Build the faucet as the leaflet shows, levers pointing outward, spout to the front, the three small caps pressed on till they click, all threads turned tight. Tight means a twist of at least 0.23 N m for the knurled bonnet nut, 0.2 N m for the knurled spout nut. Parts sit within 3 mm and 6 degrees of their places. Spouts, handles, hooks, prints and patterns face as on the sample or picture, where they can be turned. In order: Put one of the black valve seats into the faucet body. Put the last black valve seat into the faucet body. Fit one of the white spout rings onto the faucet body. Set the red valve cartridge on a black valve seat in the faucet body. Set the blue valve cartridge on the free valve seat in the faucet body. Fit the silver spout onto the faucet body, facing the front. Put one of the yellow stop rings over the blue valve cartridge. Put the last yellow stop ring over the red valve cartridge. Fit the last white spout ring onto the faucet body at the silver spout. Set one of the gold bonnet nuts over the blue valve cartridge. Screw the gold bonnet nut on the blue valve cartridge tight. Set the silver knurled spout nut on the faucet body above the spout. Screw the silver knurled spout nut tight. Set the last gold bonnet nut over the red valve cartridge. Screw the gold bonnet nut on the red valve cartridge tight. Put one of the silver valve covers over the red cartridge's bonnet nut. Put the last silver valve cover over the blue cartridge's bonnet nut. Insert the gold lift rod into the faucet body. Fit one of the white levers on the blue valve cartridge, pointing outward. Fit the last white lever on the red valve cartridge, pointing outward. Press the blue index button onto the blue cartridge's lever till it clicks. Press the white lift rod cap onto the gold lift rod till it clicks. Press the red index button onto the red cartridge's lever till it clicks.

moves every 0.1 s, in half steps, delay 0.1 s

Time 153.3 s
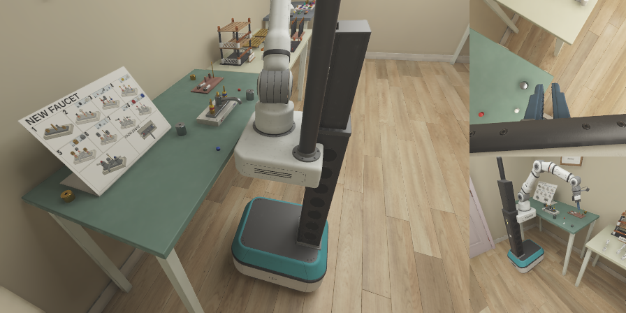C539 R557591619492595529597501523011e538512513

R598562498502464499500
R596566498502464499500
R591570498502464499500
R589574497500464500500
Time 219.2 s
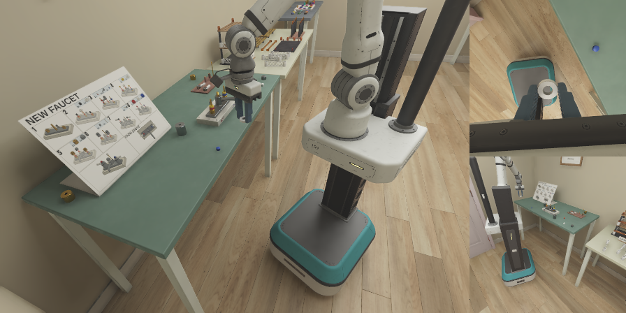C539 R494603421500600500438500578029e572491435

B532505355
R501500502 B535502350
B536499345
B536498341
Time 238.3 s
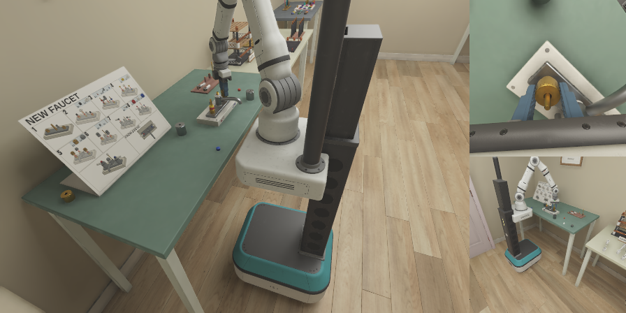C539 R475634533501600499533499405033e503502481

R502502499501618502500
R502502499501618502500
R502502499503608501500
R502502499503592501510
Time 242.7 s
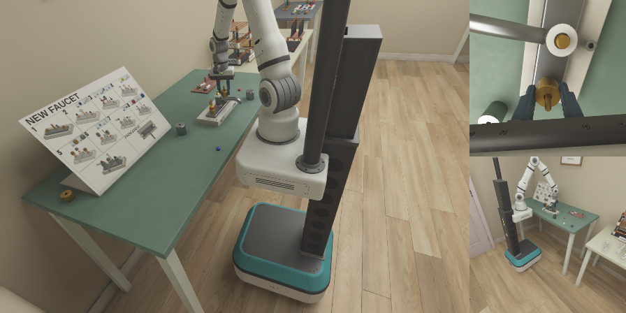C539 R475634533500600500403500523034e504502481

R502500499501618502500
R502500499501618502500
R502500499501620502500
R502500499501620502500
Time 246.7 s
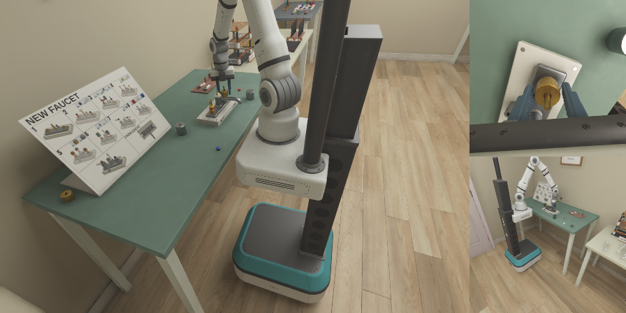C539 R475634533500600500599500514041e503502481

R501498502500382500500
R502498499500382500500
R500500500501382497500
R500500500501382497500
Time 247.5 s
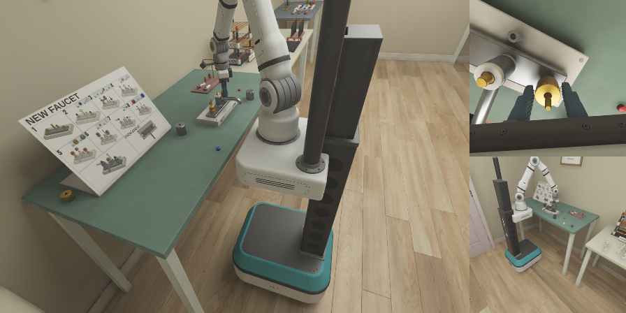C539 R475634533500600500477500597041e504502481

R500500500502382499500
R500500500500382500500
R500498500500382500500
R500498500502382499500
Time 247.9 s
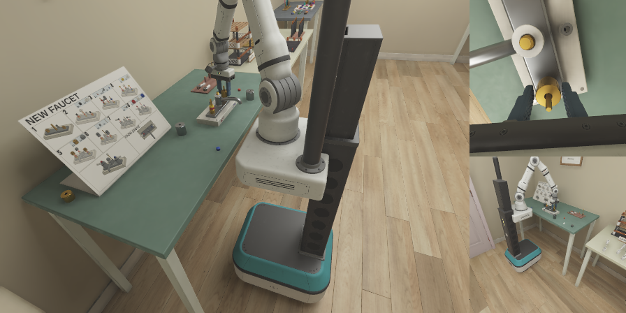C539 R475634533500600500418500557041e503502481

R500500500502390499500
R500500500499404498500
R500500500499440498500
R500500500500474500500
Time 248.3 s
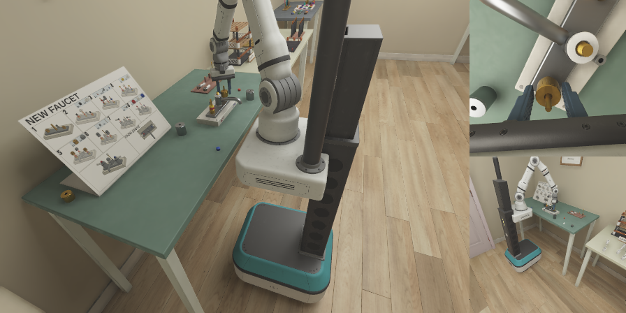C539 R475634533500600500403500477041e503502481

hold
hold
R500500500500514500488
R500500500500530500500
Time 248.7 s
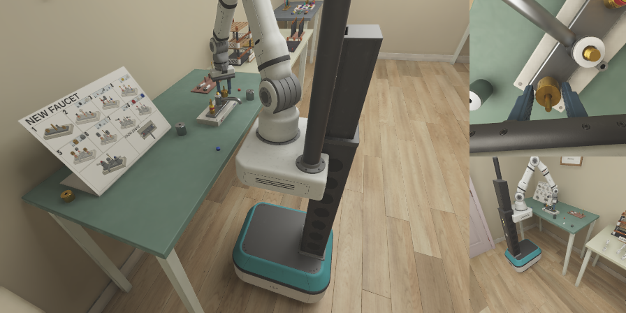C539 R475634533500600500404500472041e503502481

R500500500500564500500
R502500499500596500500
R502500499501614502500
R502500499501620502500
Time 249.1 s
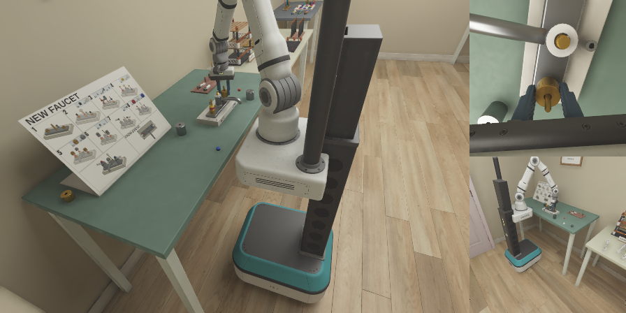C539 R475634533500600500403500523034e503502481

R502500499501620502500
R502500499501620502500
R502500499501618502500
R502500499501618502500
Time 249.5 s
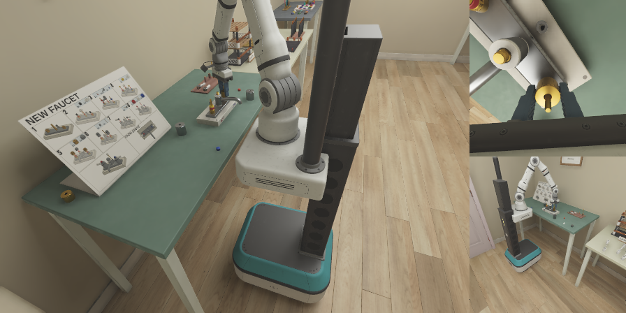C539 R475634533501600500443501582034e503502481

R502500499502620504500
R502500499502620504500
R502500499501620502500
R502500499501618502500
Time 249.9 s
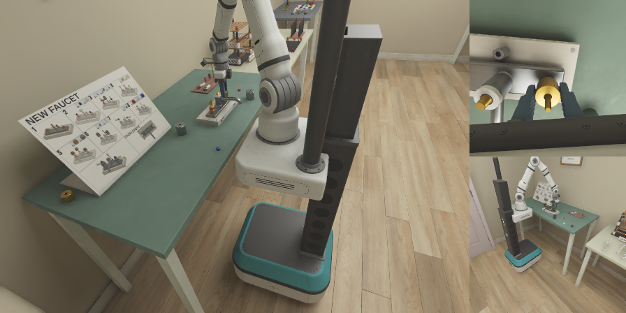C539 R474634533500600499523500597034e503502481

R502500499501618502500
R502500499501618502500
R502500499501620502500
R502500499501620502500
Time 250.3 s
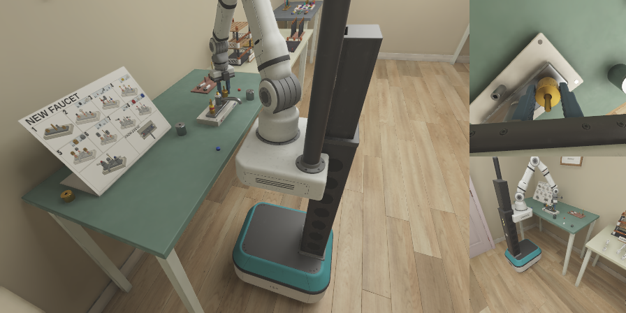C539 R475634533500600500592500539034e503502481

R502500499501618502500
R501500497501618502500
R501500497501618502500
R501500497501620502500
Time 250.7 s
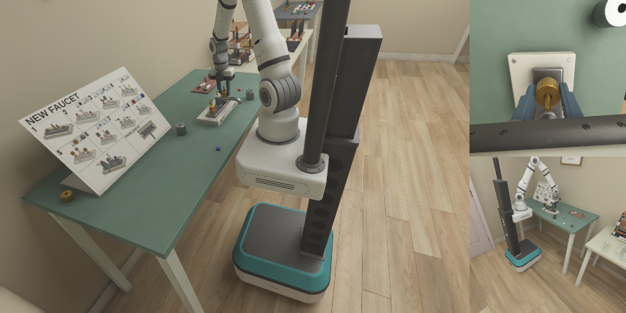C539 R475634533501600500594499467034e503502481

R501500497501620502500
R501500497501618502500
R500500500501618502500
R500500500501618502500
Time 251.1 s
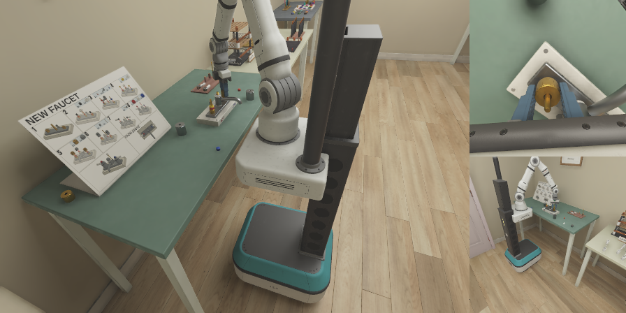C539 R475634533501600499538499408034e503502482

R500500500503620501500
R500500500503616501500
R500500500503602501500
R500500500503582501510
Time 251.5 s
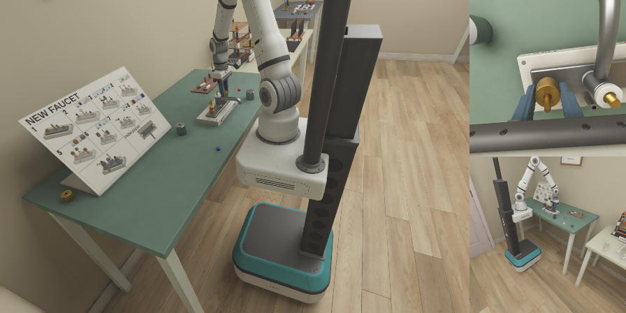C539 R475634533501600499457499410034e503502482

R500500500503546501507
R500500500503506501500
R500498500503452501500
R500498500502408499500
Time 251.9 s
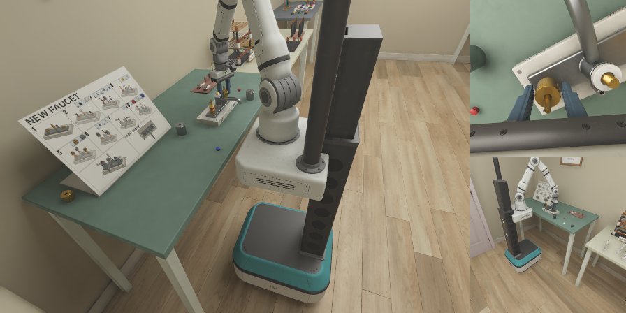C539 R475634533500600500431500428041e503502482

R500500500502386499500
R500500500500382500500
R501500502500382500500
R501500502499382498500
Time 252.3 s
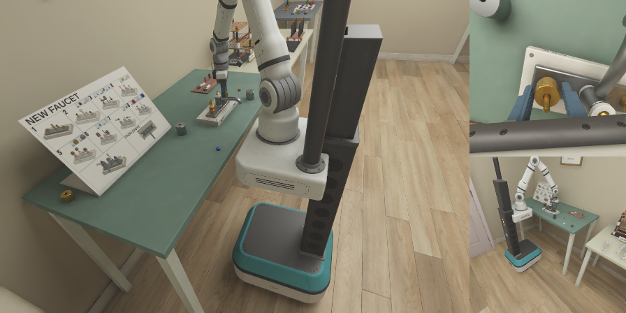C539 R475634533500600500503500400041e503502481

R500500500501382497500
R499500498500380500500
R500498500500380500500
R501500502500382500500
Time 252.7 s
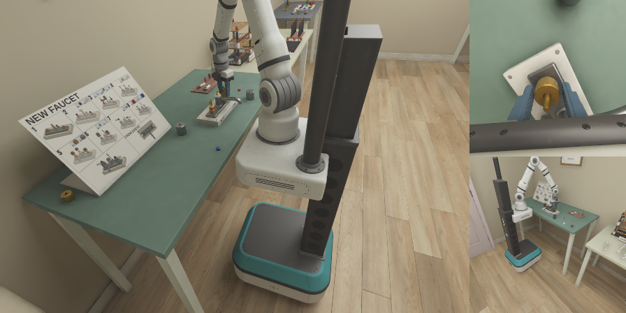C539 R475634532500600500576500436041e503502481

R500500500502382499500
R500500500501382497500
R500498500499382498500
R500500500499382498500
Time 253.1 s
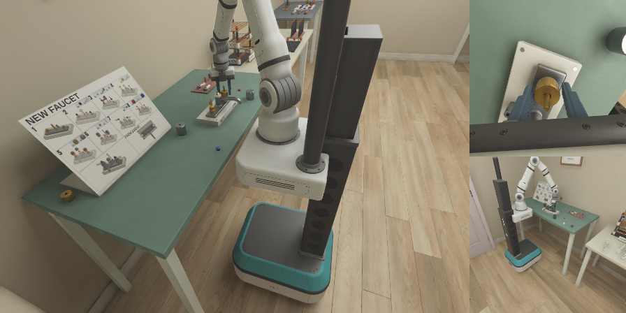C539 R475634533500600501600500503041e503502481

R500500500500382500500
R499500498500382500500
R500500500500382500500
R500500500502382499500
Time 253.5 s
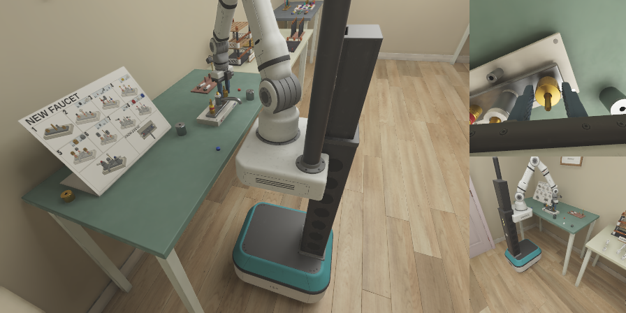C539 R475634533500600500557500582041e503502481

R500498500502382499500
R500498500501380497500
R500500500499380498500
R500500500500382500500
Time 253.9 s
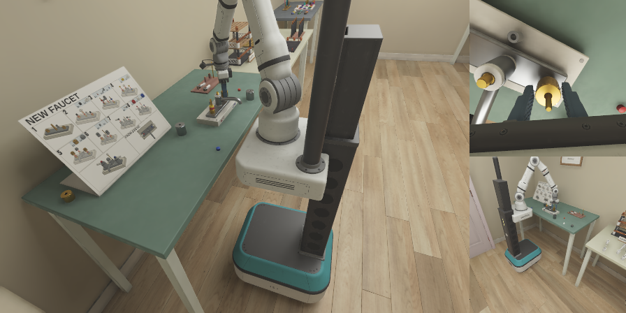C539 R475634533500600500476500597041e503502481

R502500499500382500500
R502500499502382499500
R500500500502382499500
R498500501500388500500
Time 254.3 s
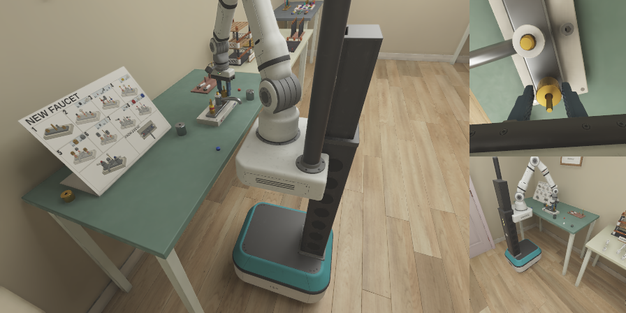C539 R475634533500600500417500556041e503502481

R500500500499414498500
R500500500500444500500
R500498500500474500500
R500498500500492500500
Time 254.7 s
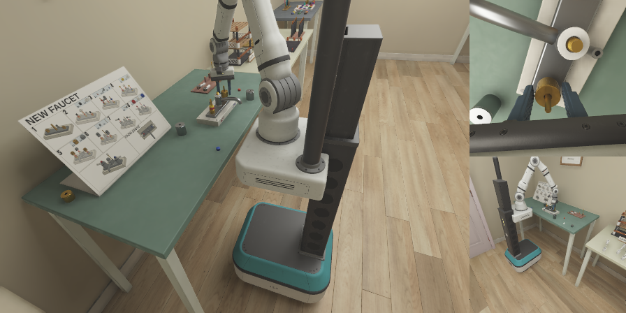C539 R475634533500600500400500495041e503502481

hold
R500500500
R502500499500502500486
R502500499500512500500
R500500500500528500500
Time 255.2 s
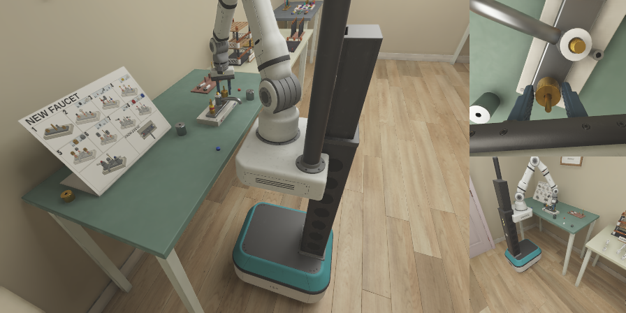C539 R475634533500600500400500494041e503502481

R500500500500564500500
R503500501500596500500
R503500501501614502500
R503500501501618502500
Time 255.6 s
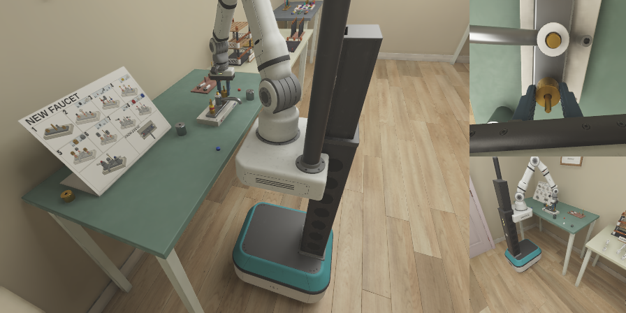C539 R475634533500600500403500525033e503502481

R503500501501620502500
R503500501501620502500
R503500501501620502500
R503500501501618502500
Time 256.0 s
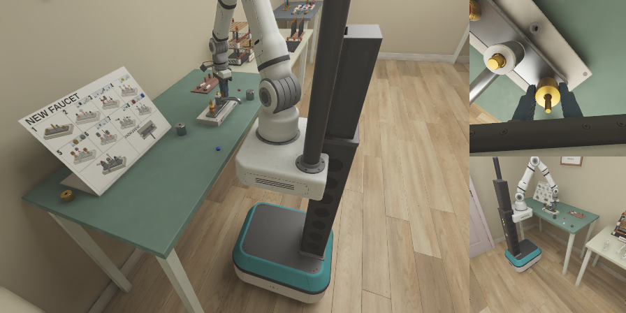C539 R474634533501600500452501588033e503502481

R502500499500460500500
hold
hold
R499500498500474500504
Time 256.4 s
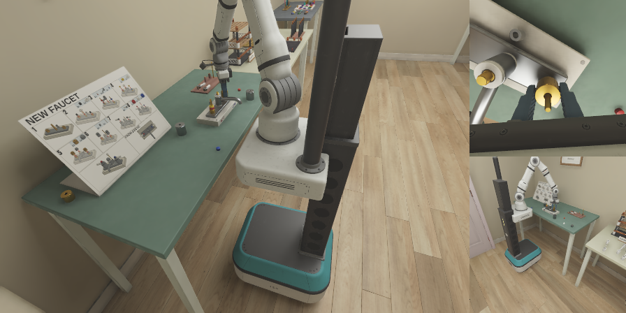C539 R475634533500600499474501596034e503502482

hold
R499500498500496500500
R499500498500506500500
R499500498500510500500
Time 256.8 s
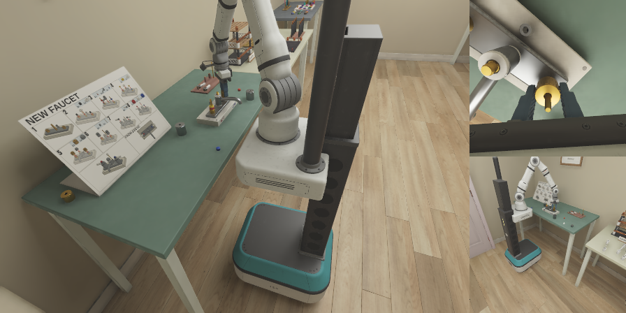C539 R475634533501600499465501594034e503502482

hold
hold
R500500500500506500511
hold
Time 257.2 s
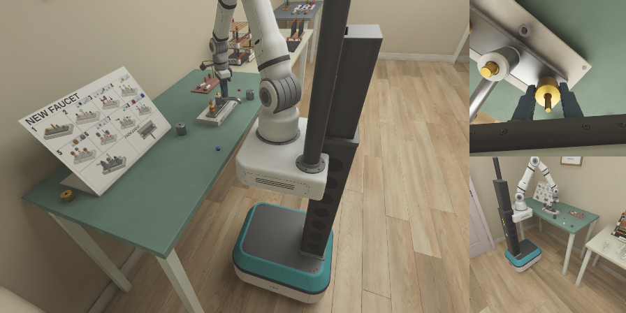C539 R475634533501600500467501594034e503502482

hold
hold
hold
hold
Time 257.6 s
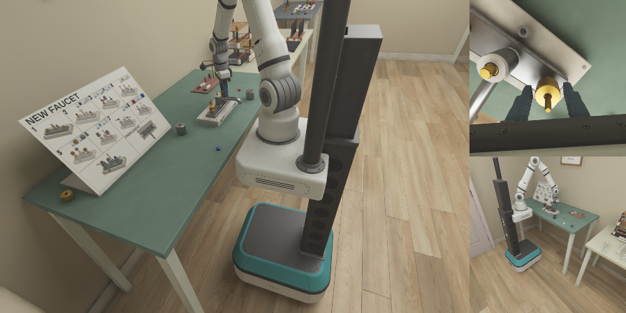C539 R475634533501600500469501595045e503502482

R500482500
R500462500503500501500
R500442500
R506436504500498500500
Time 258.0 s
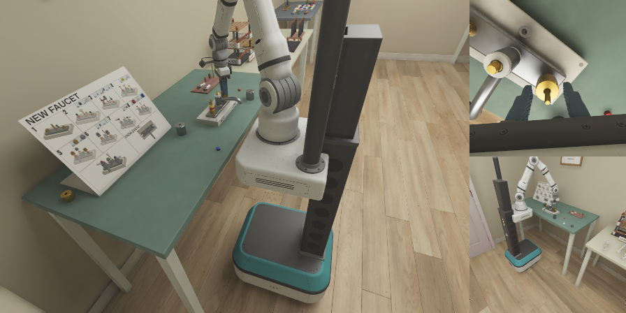C539 R475631533500600500470500595045e504501479

R521440528499494498500
R541452552500490500500
R555468574500484500500
R565480585500478500503
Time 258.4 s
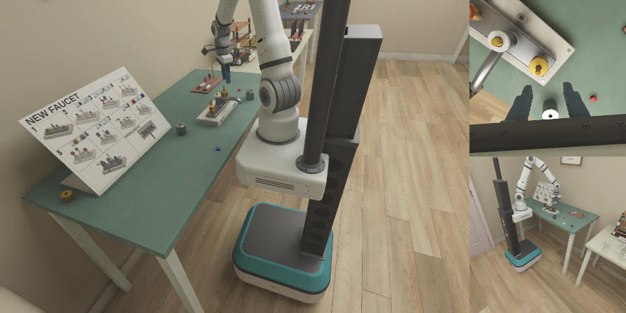C539 R479619538500600501466500594045e509498475

R567492590499474498500
R570498591499472498503
R570504591502470499500
R570506591502468499500
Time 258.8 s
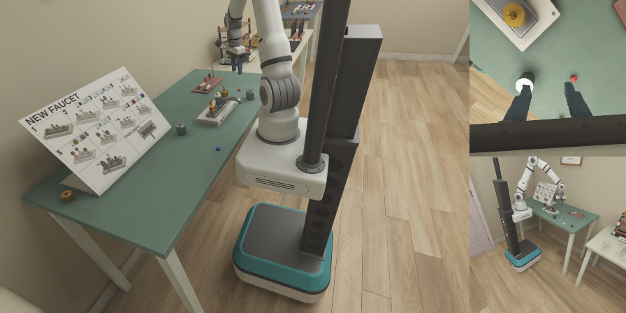C539 R494617558500600500448500585048e513501484

R569510590502466499500
R567514590500464500504
R566520589500466500500
R566522589502466499500
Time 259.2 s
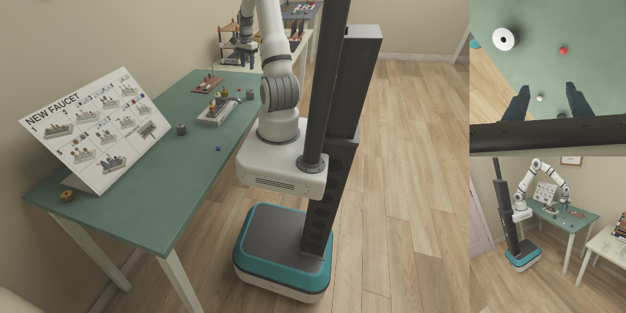C539 R508619577500600500429500570052e518508497

R566526589502468499500
R566532587502470499500
R565542585502474499500
R560548580501476497500
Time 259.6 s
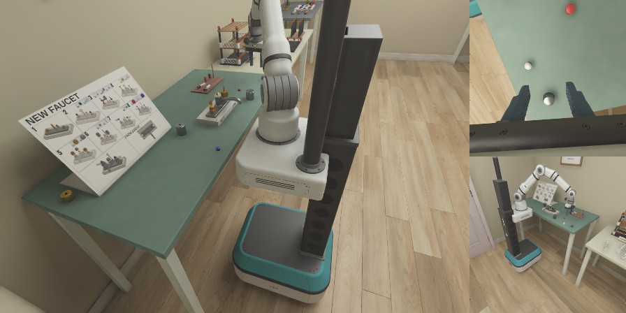C539 R522625595500600500415500552052e524520511

R550556567500482500500
R539562553500486500500
R523556531
R509540516
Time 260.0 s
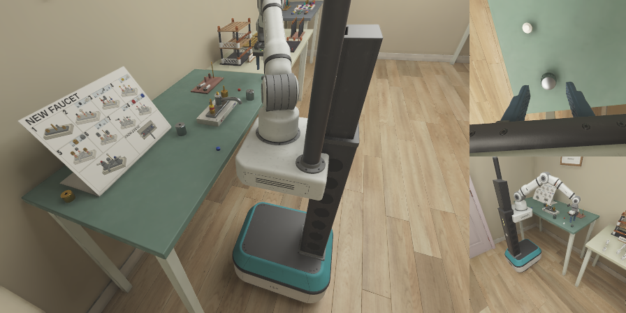C539 R531637608500600499409500541052e529535523

R502520504
hold
hold
hold
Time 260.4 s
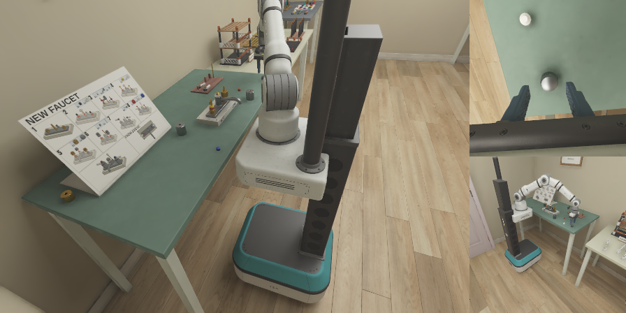C539 R532641609500600500409500541052e529539526

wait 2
R497510503500500500492
R495520504500500500491
R497530503
R499532503
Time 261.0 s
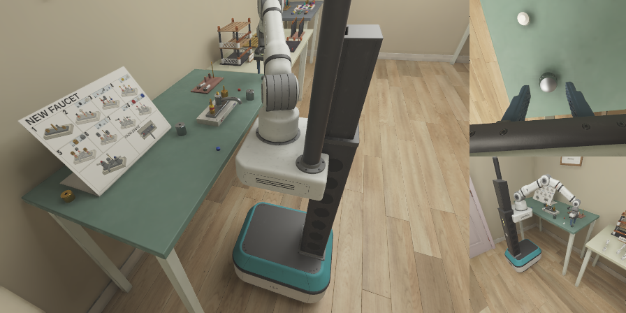C539 R532642609500600500409500541052e529540526

R500530500
R500522500500500500480
R500512500
R500506500
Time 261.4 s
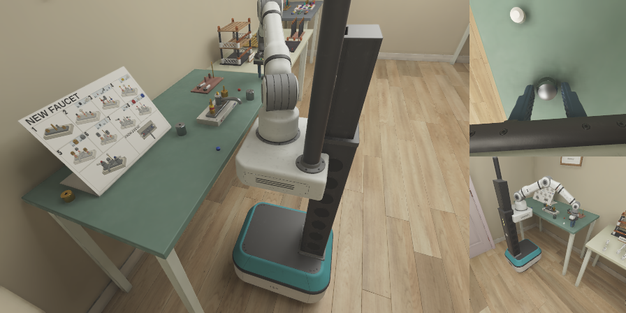C539 R531649609500600500409500542039e529543528

hold
hold
R499486498
R496468495
R487442482500494500500
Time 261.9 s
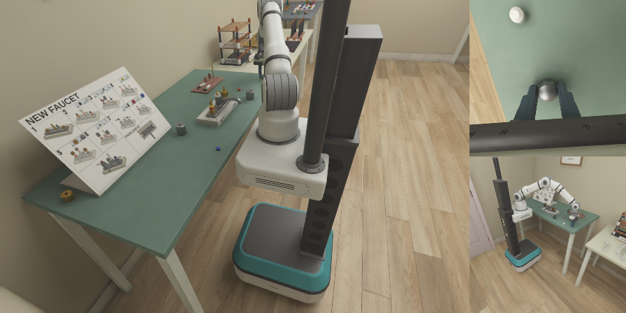C539 R531649609500600500409500541029e529543528

R477426464500490500500
R465422446500486500500
R454426433500482500500
R447436423500480500500
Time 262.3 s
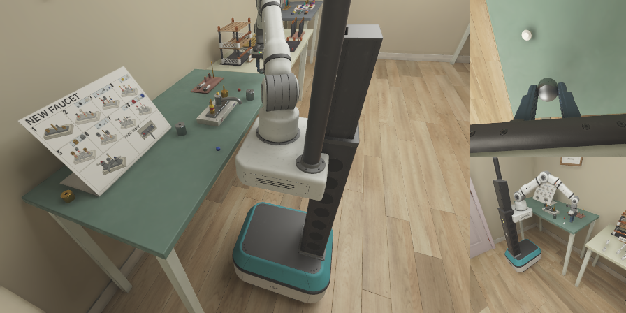C539 R527635603500600500407500536029e527531520

R444446420500478500500
R444454415498476501500
R442458414498474501500
R440462411498474501500
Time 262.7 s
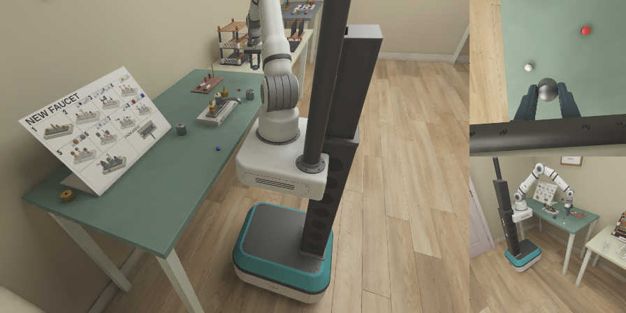C539 R517625589500600501403500523029e522516506

R440466411499472498500
R438472412500472500500
R438474412498472501500
R439478409498472501500
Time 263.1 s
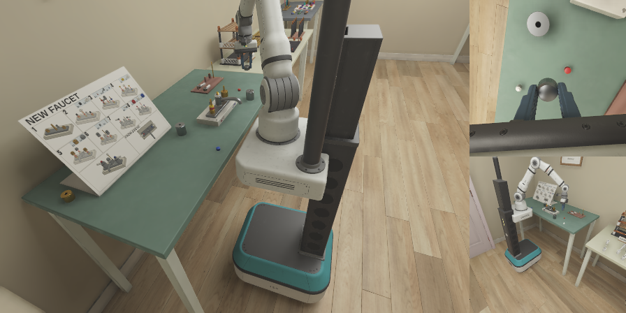C539 R503617568500600501400500502029e517505491

R437480410498472501500
R436484408500474500500
R436486408500476500500
R437490410498476501500
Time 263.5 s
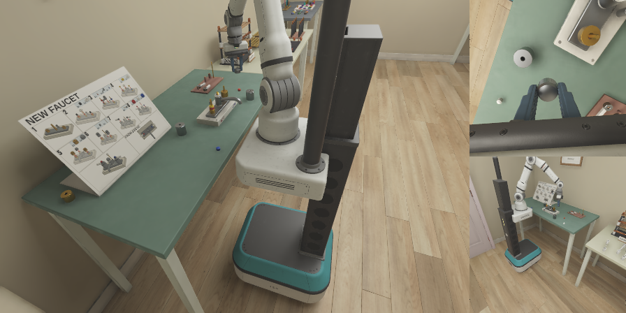C539 R491613550500600501402500482029e514498477

R437494410498478501500
R437500410498480501500
R437506410498484501500
R443516418498488501500
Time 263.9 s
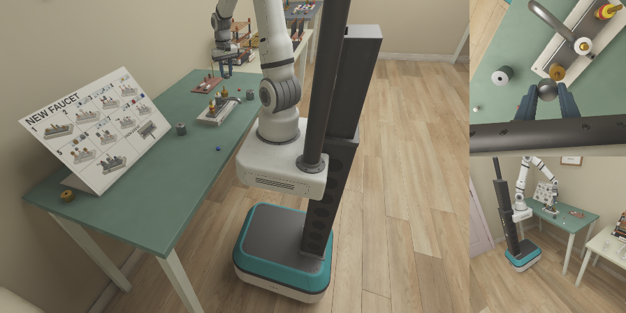C539 R478611531500600500406500467029e513494466

R451526430500492500500
R469532455
R484530479
R497520497498500501500
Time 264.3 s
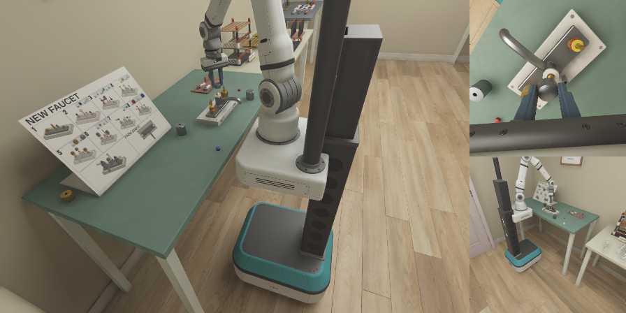C539 R468616516501600501408501461029e510494461

hold
R500500500
hold
hold
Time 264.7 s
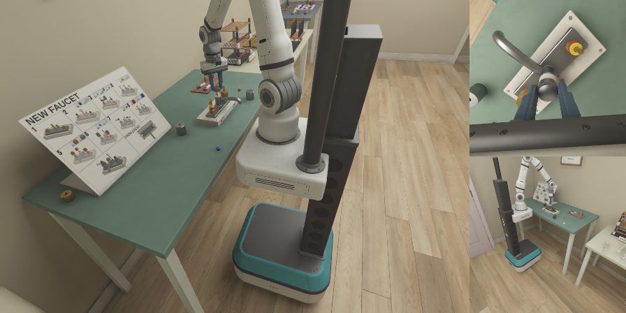C539 R468619516500600500408500461029e509494463

R500502500
R499504503
R499510503
R498514501
R500514500
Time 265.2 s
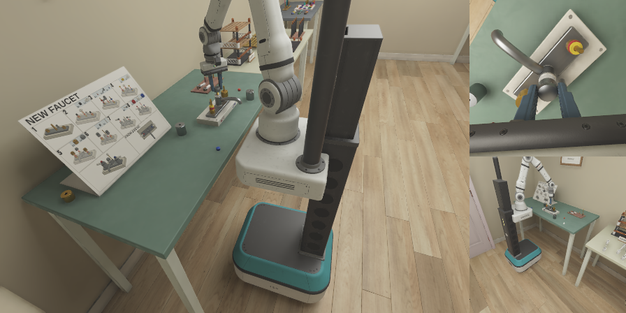C539 R467620516500600500408500461029e508495464

R500512500
R500508500
hold
hold
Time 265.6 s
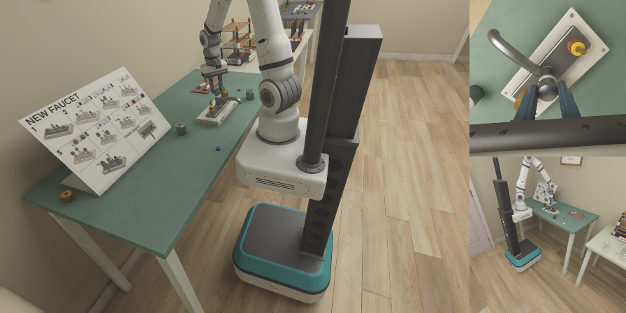C539 R467622517500600500408500461029e507495465

R499500498501542502500
R499500498501586502500
R499500498499612503500
R499500498499616503500
